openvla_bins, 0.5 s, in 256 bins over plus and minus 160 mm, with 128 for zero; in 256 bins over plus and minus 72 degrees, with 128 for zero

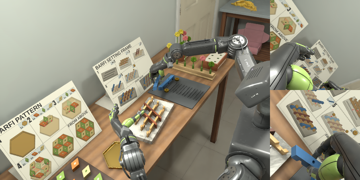R 124 -45 1436, 7 80 59, -97 -9 24, 5, tips 15 33 124, 16 62 125, 7 45 63, -10 42 57, -22 42 51. L -24 76 983, 40 -64 65, 90 12 -43, 96, tips 15 12 123, 21 -106 124, 4 -106 125, -13 -107 122, -28 -104 102. Base. Camera 932, -7 -80 -59

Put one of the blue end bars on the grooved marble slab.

115 158 88 127 114 118 0 128 128 128 128 128 128 128 128 128 128 128 128 128 128 128 128 128 128 128 128 128 255 128 128 128 128 128 128 128 128 128 128 128 128 128 128 128 128 128 128
